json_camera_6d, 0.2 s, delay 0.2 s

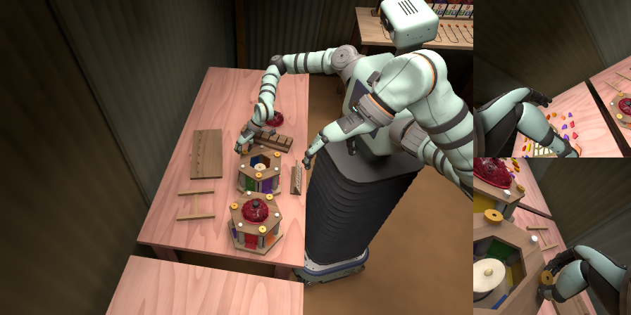R 35 -26 1299, 4 65 76, -89 36 -27, 23, tips 13 20 104, 20 54 106, 6 56 105. L 188 -2 600, 3 65 76, 97 -20 14, 81, tips 13 10 103, 18 -89 104, 3 -90 105. Base. Camera 1987, -3 -65 -76
{"right": {"position": [0.035, -0.026, 1.299], "rotation": [0.449, 0.666, -0.595, -0.893, 0.361, -0.270], "gripper": 0.023, "thumb": [0.013, 0.020, 0.104], "index": [0.020, 0.054, 0.106], "middle": [0.006, 0.056, 0.105]}, "left": {"position": [0.188, -0.002, 0.600], "rotation": [-0.243, -0.728, 0.641, 0.969, -0.204, 0.136], "gripper": 0.081, "thumb": [0.013, 0.010, 0.103], "index": [0.018, -0.089, 0.104], "middle": [0.003, -0.090, 0.105]}, "base": [0.000, 0.000, 0.000]}

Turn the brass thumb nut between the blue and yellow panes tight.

{"right": {"position": [0.036, -0.024, 1.301], "rotation": [0.123, 0.748, -0.653, -0.992, 0.118, -0.052], "gripper": 0.002, "thumb": [0.016, 0.048, 0.094], "index": [0.018, 0.039, 0.100], "middle": [0.004, 0.042, 0.100]}, "left": {"position": [0.189, -0.002, 0.599], "rotation": [-0.243, -0.728, 0.641, 0.969, -0.205, 0.136], "gripper": 0.081, "thumb": [0.013, 0.010, 0.103], "index": [0.018, -0.089, 0.104], "middle": [0.003, -0.090, 0.105]}, "base": [0.000, 0.000, 0.000]}
